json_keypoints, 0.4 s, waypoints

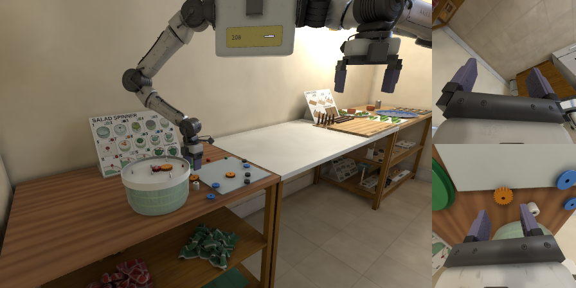R 145 -249 80, 0 0 -100, 58 82 0, 57. L 445 270 445, 0 0 -100, 0 100 0, 94. Base. Camera 1057 28 498, -93 -17 -32, -18 98 -1
{"right": {"points": [145.4, -248.9, 200.1, 123.1, -280.2, 80.2, 167.4, -217.7, 80.1]}, "left": {"points": [444.9, 270.4, 565.3, 444.8, 327.4, 445.3, 444.9, 213.4, 445.3]}, "base": [0.0, 0.0, 0.000]}

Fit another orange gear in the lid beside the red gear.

{"right": {"points": [137.1, -246.4, 176.1, 110.4, -274.2, 56.2, 162.9, -218.6, 56.0]}, "left": {"points": [444.9, 270.1, 565.2, 444.9, 327.1, 445.2, 444.9, 213.1, 445.2]}, "base": [-0.1, 0.3, 0.000]}
